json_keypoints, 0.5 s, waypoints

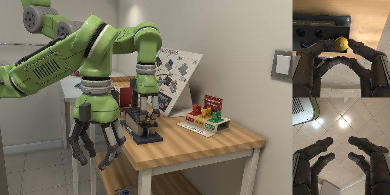R 495 -276 74, 0 0 -100, 98 -21 0, 28, tips 18 -22 147, 18 22 147, -18 22 147, -18 -22 147. L 565 -20 75, 0 0 -100, 51 -86 0, 19, tips 20 17 146, 18 -18 146, -18 -5 142, -18 5 142. Base. Camera 649 -741 346, -11 96 -26, 99 12 4
{"right": {"points": [495.0, -275.8, 193.9, 471.3, -270.9, 73.9, 518.2, -281.1, 73.8], "thumb": [18.3, -22.3, 146.6], "index": [18.4, 21.7, 146.5], "middle": [-18.4, 21.6, 146.7], "ring": [-18.4, -21.8, 146.6]}, "left": {"points": [565.2, -20.3, 195.0, 574.6, -37.4, 75.0, 554.7, -3.6, 75.1], "thumb": [19.8, 17.2, 145.8], "index": [18.4, -18.0, 146.1], "middle": [-18.4, -5.1, 141.6], "ring": [-18.4, 4.7, 141.8]}, "base": [0.0, 0.0, 0.000]}

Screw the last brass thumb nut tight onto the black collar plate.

{"right": {"points": [494.2, -275.3, 194.7, 470.3, -270.3, 74.7, 517.6, -280.6, 74.7], "thumb": [18.3, -22.4, 146.7], "index": [18.4, 22.5, 146.4], "middle": [-18.4, 22.0, 146.8], "ring": [-18.4, -21.7, 146.8]}, "left": {"points": [563.8, -19.1, 197.0, 569.1, -29.9, 77.0, 559.7, -7.1, 77.1], "thumb": [18.3, -9.6, 132.2], "index": [21.4, 21.1, 123.1], "middle": [-18.4, 19.4, 126.6], "ring": [-18.4, -20.5, 126.0]}}
